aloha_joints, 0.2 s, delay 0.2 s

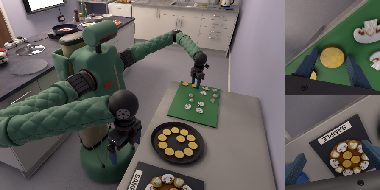R joints 136 71 -113 107 -70 105 -139, 643 -491 224, 0 0 -100, 8 100 0, 110. L joints 115 72 -109 123 99 -90 -79, 613 383 24, 0 0 -100, 77 -64 0, 55. Torso joints 484. Camera 921 -825 775, -44 69 -58, 84 54 1
[2.011, 1.249, -1.899, 2.154, 1.726, -1.570, -1.387, 0.50, 2.370, 1.238, -1.976, 1.870, -1.229, 1.835, -2.432, 1.00, 0.484]

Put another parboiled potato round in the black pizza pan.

[2.009, 1.248, -1.899, 2.154, 1.725, -1.568, -1.386, 0.37, 2.370, 1.238, -1.976, 1.870, -1.229, 1.835, -2.432, 1.00, 0.484]
